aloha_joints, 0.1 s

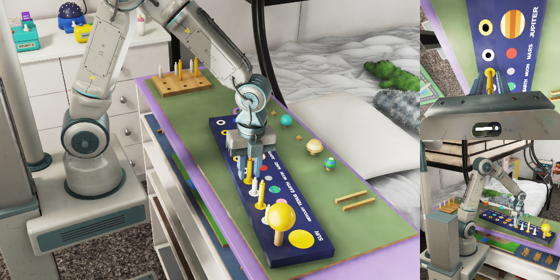R joints 13 17 -23 119 10 46 59, 404 -229 62, 0 0 -100, 98 -20 0, 29. Torso joints 543. Base. Camera -49 -999 754, 34 76 -56, 91 -42 -1
[0.234, 0.299, -0.409, 2.078, 0.166, 0.800, 1.030, 0.26, 0.543, 0.000, 0.000, 0.000]

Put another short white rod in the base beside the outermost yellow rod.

[0.228, 0.274, -0.414, 2.063, 0.149, 0.837, 1.037, 0.26, 0.543, 0.000, 0.000, 0.000]
